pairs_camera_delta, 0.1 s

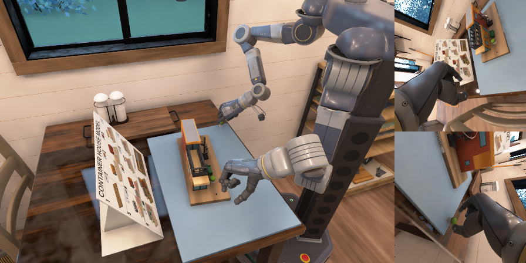R 131 -53 1270, -25 37 89, -90 26 -36, 23, tips 15 20 124, 15 73 125, 6 43 74, -10 40 66, -21 39 60. L 90 164 682, -35 86 38, 62 52 -59, 19, tips 15 -23 124, 16 -71 125, 7 -43 74, -10 -40 66, -22 -39 60. Base. Camera 787, 1 -80 -61

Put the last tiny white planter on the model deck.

R: position x=-3 y=+5 z=+13 grip=-5 thumb thumb_x=+1 thumb_y=+2 thumb_z=+0 index index_x=+0 index_y=-1 index_z=+0 middle middle_x=+0 middle_y=+1 middle_z=+0 ring ring_x=+0 ring_y=+0 ring_z=-1 little little_x=+0 little_y=+1 little_z=+0 | L: position x=+0 y=+0 z=+0 grip=-1 thumb thumb_x=+0 thumb_y=+0 thumb_z=+0 index index_x=+0 index_y=+0 index_z=+0 middle middle_x=+0 middle_y=+0 middle_z=+0 ring ring_x=+0 ring_y=+0 ring_z=-1 little little_x=+0 little_y=+0 little_z=+0 | base forward=+0 left=+0 turn_left=+0.0
